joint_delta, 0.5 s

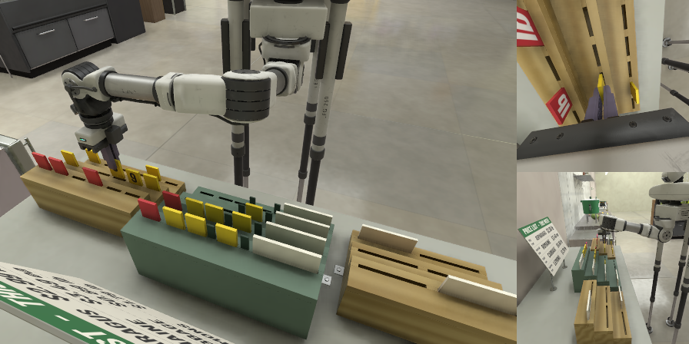R joints 8 104 91 100 76 86 0, 503 -439 130, 0 -1 -100, -95 31 0, 5. Torso joints 649. Base. Camera 1110 -39 623, -77 -3 -64, -5 100 1

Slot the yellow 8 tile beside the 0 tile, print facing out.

R486545472494451521356495 B500500500
